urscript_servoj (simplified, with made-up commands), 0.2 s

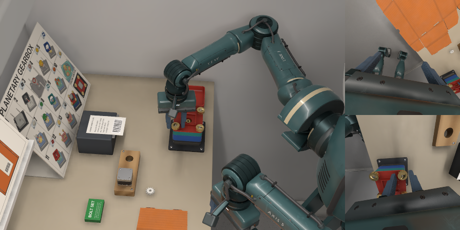R joints 69 112 -74 114 -85 85 -60, 259 -529 97, -1 -1 -100, 89 -46 0, 33. L joints 113 1 -88 79 112 -96 79, 410 -73 247, 0 0 -100, 0 -100 0, 110. Torso joints 318. Base. Camera 877 372 1268, -39 -58 -72, -84 54 2
right: servoj([1.2104, 1.9523, -1.2832, 1.9920, -1.4763, 1.4796, -1.0394])
right: rq_move(178)
left: servoj([1.9702, 0.0199, -1.5415, 1.3733, 1.9576, -1.6814, 1.3819])
left: rq_move(0)
set_torso([0.318])
set_base([0.000, 0.000, 0.0000])

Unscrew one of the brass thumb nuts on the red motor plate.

right: servoj([1.2178, 1.9509, -1.2913, 1.9907, -1.4777, 1.4790, -0.5524])
left: servoj([1.9680, 0.0207, -1.5429, 1.3751, 1.9561, -1.6793, 1.3822])
set_torso([0.319])
set_base([0.000, 0.000, -0.0001])
